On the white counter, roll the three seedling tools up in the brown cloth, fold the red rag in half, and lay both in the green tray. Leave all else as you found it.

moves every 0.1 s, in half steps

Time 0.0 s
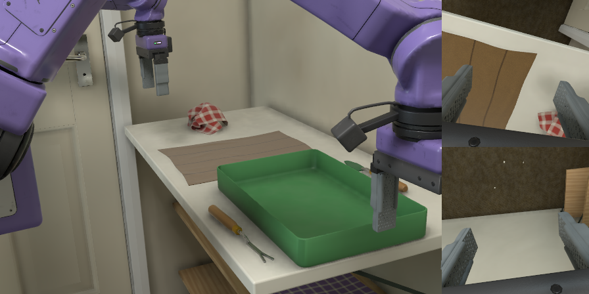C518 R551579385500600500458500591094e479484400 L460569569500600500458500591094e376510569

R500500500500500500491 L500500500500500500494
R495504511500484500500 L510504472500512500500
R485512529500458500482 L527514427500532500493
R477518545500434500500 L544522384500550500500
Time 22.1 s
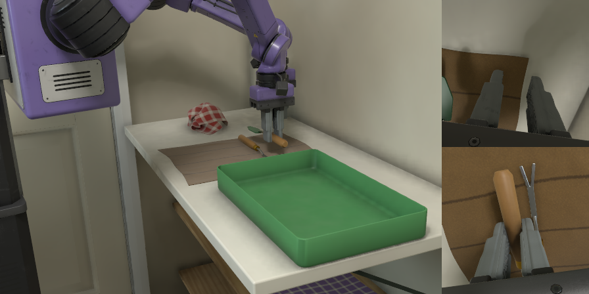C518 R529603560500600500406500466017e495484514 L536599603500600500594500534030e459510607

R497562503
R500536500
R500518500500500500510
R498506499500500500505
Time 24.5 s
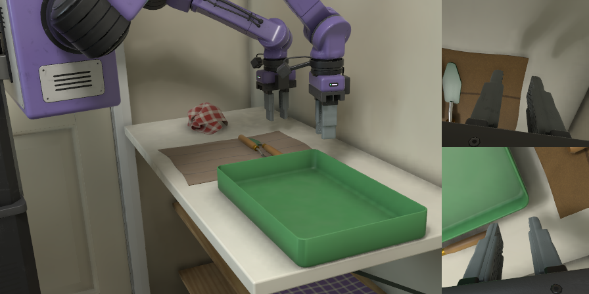C518 R555589524499600499497501600032e496476507 L536599603500600500594500534030e459510607

R553504424493612502500
R555504424493612502500e525534501
R553506424493612502500e528536498
R550508427493612502500
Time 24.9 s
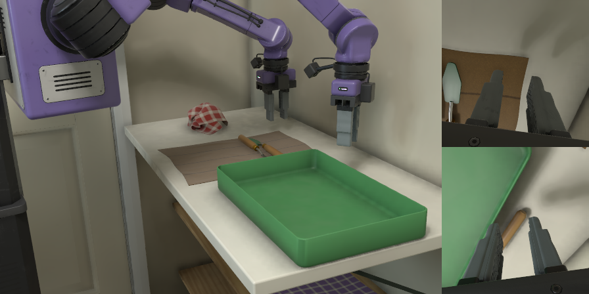C518 R563590512496600496556505583032e500481506 L536599603500600500594500534030e459510607

R546512432493610502500
R540524439495602503500
R534540445496588501500
R524564459496560501500
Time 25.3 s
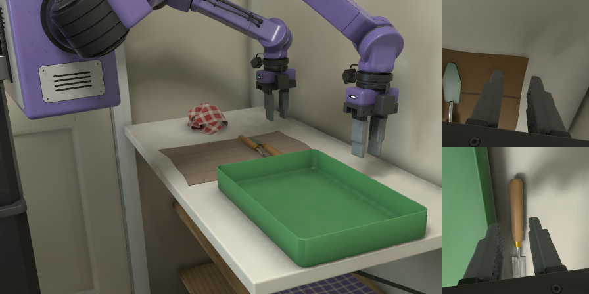C518 R570594502492600497591509541032e506488504 L536599603500600500594500534030e459510607

R513578470
R505564483
R500538492501504498500
hold
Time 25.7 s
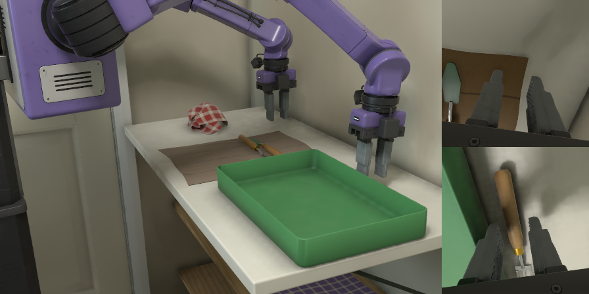C518 R571604500492600497594509533032e510495503 L536599603500600500594500534030e459510607

hold
hold
hold
R500510500
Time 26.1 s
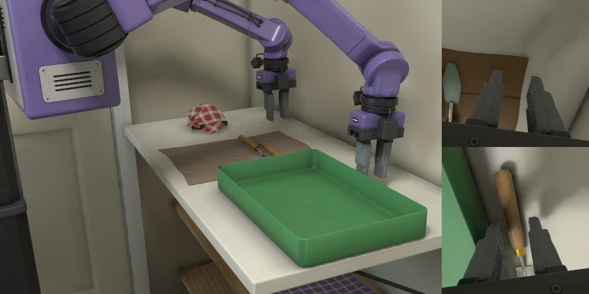C518 R571604500492600497594508533032e510495503 L536599603500600500594500534030e459510607

R499522498
R497532497
R497534495
R497526497
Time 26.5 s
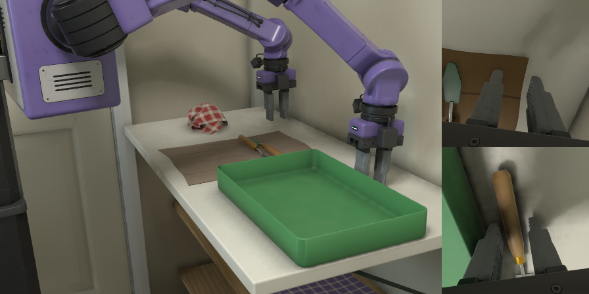C518 R571608499492600497594509533032e511498502 L536599603500600500594500534030e459510607

hold
hold
hold
hold
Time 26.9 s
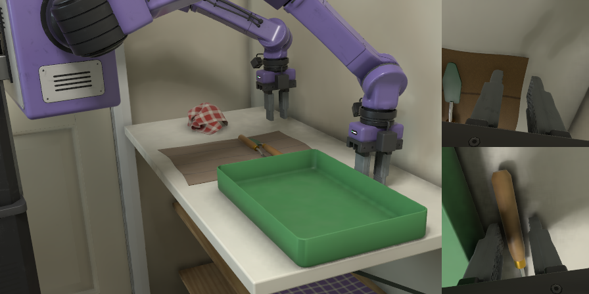C518 R570610499492600497594508533032e512499502 L536599603500600500594500534030e459510607

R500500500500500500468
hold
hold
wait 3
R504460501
